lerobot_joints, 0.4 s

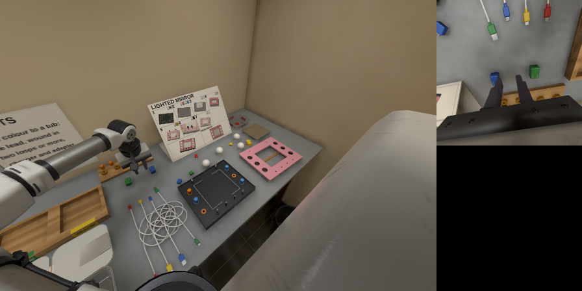R joints -45 104 96 102 86 76 120, 783 -52 72, 17 1 -98, -4 100 0, 29. Torso joints 572. Base. Head -38 40. Camera 237 -52 573, 60 -47 -65, -62 -79 0
{"j1.pos": -44.7, "j2.pos": 104.2, "j3.pos": 95.9, "j4.pos": 101.8, "j5.pos": 85.9, "j6.pos": 76.3, "j7.pos": 120.4, "grip.pos": 26, "t1.pos": 572.4, "forward.pos": 0.0, "left.pos": 0.0, "turn_left.pos": 0.0, "pan.pos": -38.1, "tilt.pos": 40.4}

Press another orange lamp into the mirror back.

{"j1.pos": -39.6, "j2.pos": 101.0, "j3.pos": 97.4, "j4.pos": 79.5, "j5.pos": 85.3, "j6.pos": 76.8, "j7.pos": 136.8, "grip.pos": 26, "t1.pos": 572.4, "forward.pos": -0.1, "left.pos": 0.0, "turn_left.pos": 0.0, "pan.pos": -38.1, "tilt.pos": 40.4}
